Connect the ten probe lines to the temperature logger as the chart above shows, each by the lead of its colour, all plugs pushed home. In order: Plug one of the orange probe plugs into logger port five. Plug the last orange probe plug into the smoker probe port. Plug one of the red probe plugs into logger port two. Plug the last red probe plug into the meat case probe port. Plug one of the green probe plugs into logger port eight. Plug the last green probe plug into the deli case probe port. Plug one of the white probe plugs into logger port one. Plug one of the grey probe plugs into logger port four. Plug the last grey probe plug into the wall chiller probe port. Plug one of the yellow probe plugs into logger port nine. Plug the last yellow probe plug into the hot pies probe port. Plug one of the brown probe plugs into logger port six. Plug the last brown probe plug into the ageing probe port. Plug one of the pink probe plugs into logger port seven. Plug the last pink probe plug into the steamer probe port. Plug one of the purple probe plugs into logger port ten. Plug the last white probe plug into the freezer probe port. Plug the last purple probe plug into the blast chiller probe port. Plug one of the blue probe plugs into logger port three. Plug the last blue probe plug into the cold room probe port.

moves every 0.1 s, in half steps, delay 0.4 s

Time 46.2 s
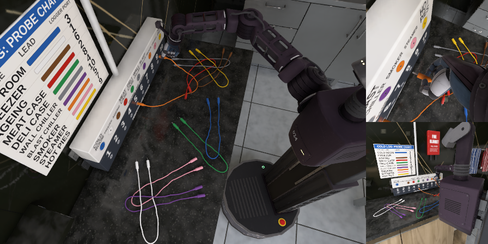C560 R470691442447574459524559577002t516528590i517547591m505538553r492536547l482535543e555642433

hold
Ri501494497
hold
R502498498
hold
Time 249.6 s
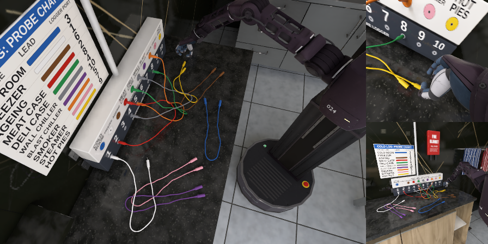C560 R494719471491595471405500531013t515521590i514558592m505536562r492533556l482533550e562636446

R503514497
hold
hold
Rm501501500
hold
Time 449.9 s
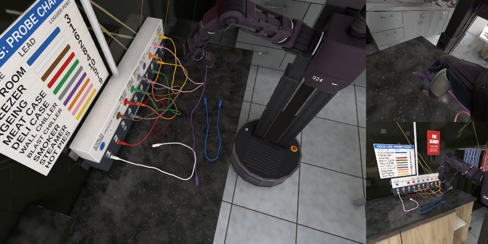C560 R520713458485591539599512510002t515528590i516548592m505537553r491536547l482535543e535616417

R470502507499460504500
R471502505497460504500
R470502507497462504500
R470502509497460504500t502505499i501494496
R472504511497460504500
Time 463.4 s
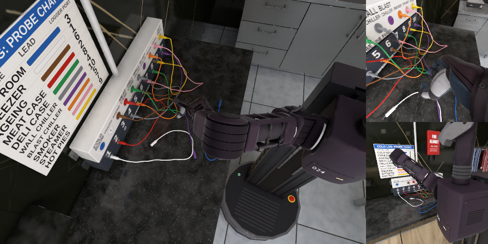C560 R488697372442581498531524592013t514522591i514557591m505537562r492534556l482533550e517610303

R452474496502490498500
R446470497505478497500
R454474498507468495500
R458476497507464495500
R458476495507462495500
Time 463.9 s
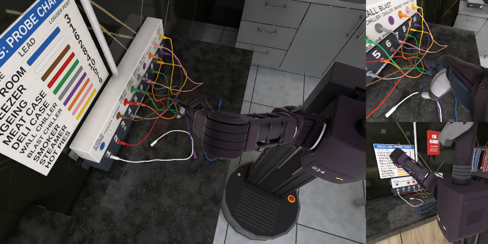C560 R486696372442582497530524592013t514522591i514557591m505537562r492534556l482533550e518609304

R458478495509460495500
R460478497509460495500
R458480497511460496500
R458488497511462498500
R464506496510462500500
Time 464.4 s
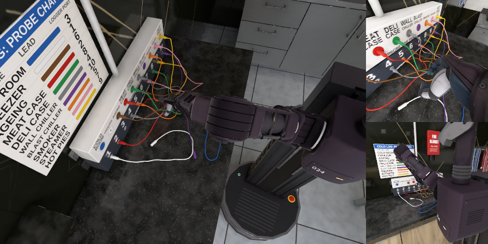C560 R474689371448584487506519598013t514522591i514557591m505537562r492534556l482533550e520603310

R470526497508462499500
R480538499510462500500
R488544500510462500500
R494546499510462500500
R498548500508462501500
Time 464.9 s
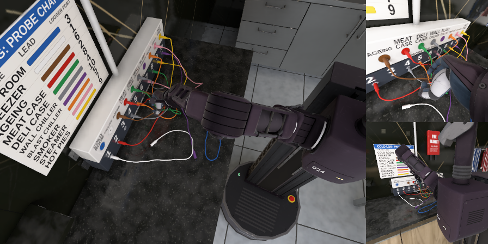C560 R464687370457588478472511596013t514522591i514557591m505537562r492534556l482533550e517606312

R500550500508466501500
R502552500508472503500e476548522
R502552498506482503500
R502548498
R502532498
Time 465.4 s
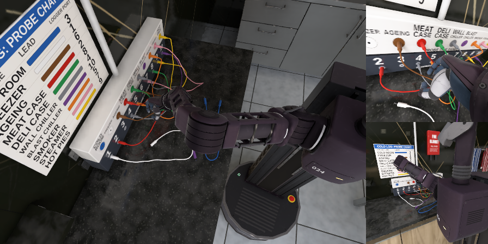C560 R460698370466590472442503581013t514522591i514557591m505537562r492534556l482533550e508622311

hold
hold
hold
hold
hold
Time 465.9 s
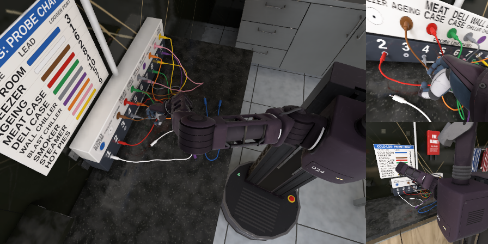C560 R460710370469591471431499573013t514522591i514557591m505537562r492534556l482533550e503632315

R502502474
R501506445500498500500
R501520425500496500500
R501538423500494500500
R503560450500494500500
R501572480500494500500
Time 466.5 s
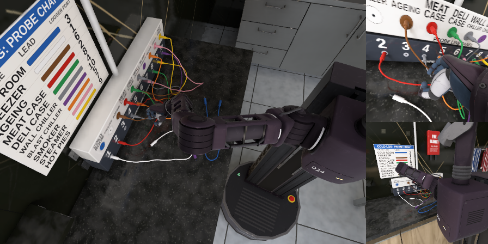C560 R460711368469591471431500573013t514522591i514557591m505537562r492534556l482533550e504632314

R500568500e485552516
R502556502
R504540501
R504528499
R502514498
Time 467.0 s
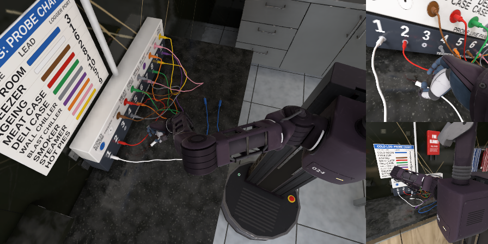C560 R460722354470591470428499570013t514522591i514557591m505537562r492534556l482533550e505640304

hold
hold
Rt499499501i500500501
hold
hold
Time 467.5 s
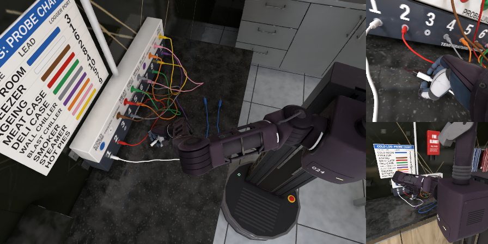C560 R460732355470591470428499569012t515522590i514557591m505537562r492534556l482533550e503648306

hold
Rt499504500i500495500
hold
hold
Rt500503500i501495500
hold
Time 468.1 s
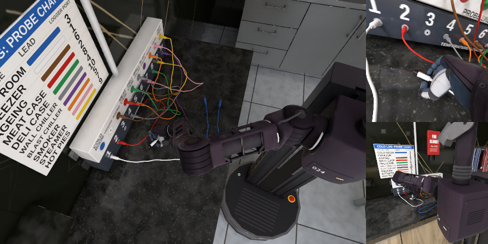C560 R460732355470591470428500569012t515522590i514557591m505537562r492534556l482533550e503648306

Rt499498500i500500501
Rt500507497i501493496m500500499r500500499l500500499
Rt501516493i503486491m500500497r500500497l500500498
Rt502521489i504481487l501500498
Rt502520489m500500497l501501498
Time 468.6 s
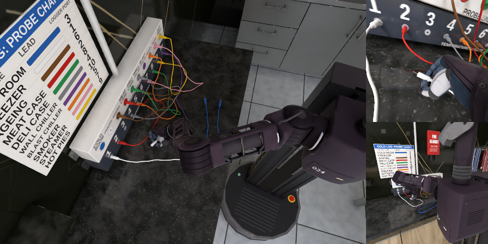C560 R460732354470591470428500569005t515526590i515550591m505537562r492534556l482533550e503648306

R502500500i504482488m500500497r500500498l501501498
Rt502519489i504483488r500500498
Rt502517490i504483489m500500497r500500498l500500498
Rt501516492i503485491r500500498l500500498
Rt501514493i503486492m500500498r500500498
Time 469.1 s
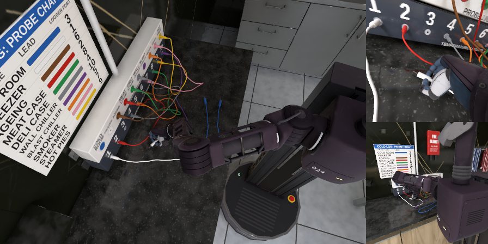C560 R460732354470591470428500569000t515529589i516547590m505537559r492534553l482533548e503648306

R502496500t501513494i503487493m500500498r500500498l500500498
R502478500m500501498r500501498
R502454498498502500500t501512495i502488494l500501499
R513428494496508497500t501508496i502492496m500501499r500501499l500501499
R528416491495518495500t501507497i501493497r500501499e523410484
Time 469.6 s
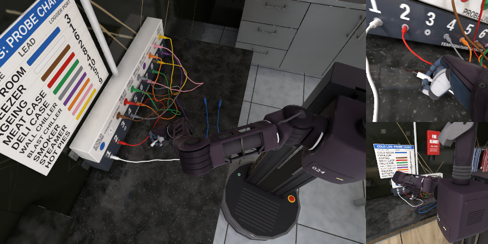C560 R460732355470591470428499569000t515529589i516547591m506537555r492534550l482534544e503648306

R547428486493526493500i500492496
R562452480490534490500t501509496i500491495
R573476476490536490500t501511495i502489494r499501499
R576488472488538490500t502512494i503488493
R574486468488538490500t502514493i503487492
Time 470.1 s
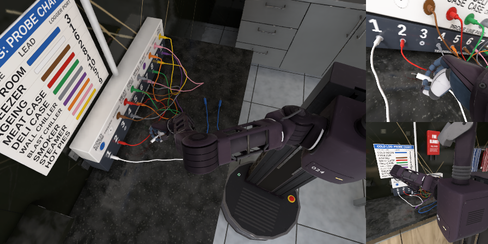C560 R463717353470591470434503575002t514528590i516547592m506538553r492535548l482535543e506636304

R561478466485538491500t502515491i503486491
R519462471485536493500t502515492
R475450479485536493500
R447446487485536495500t503515492
R439446491485538495500t502513493i502488493
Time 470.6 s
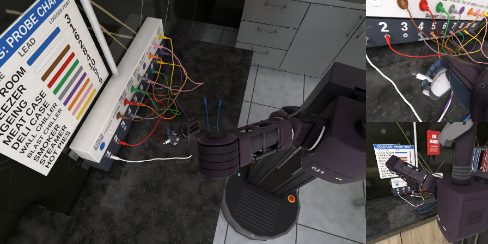C560 R481711347468590471462516591001t514528591i515547592m506538553r491536547l482535543e515621297

R441446492484538497500t503514492i503487492
R441446490486536498500t503515492
R439448488486536500500
R437452489486536502500e489498541
R427466498486534502500e475516530
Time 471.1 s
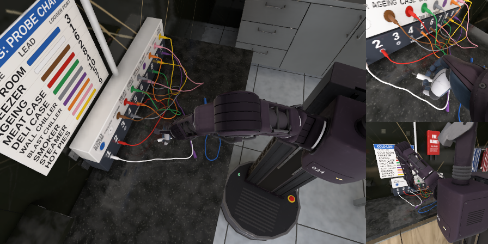C560 R472699343462587470493530595001t514529590i516547592m506538553r491536547l482535543e523601310

R418480504487530502500e460536530
R417502510492518501500
R426518516498506502500
R442524516
R459520513
